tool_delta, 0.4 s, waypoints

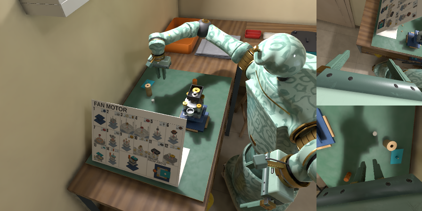R -62 750 947, 2 100 -1, -94 2 35, 21. L 180 593 255, -47 86 19, 36 -1 93, 110. Base. Camera 1728, -8 72 69, 99 11 0

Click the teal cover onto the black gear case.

R441632589498500536500 L500500500 B500500500
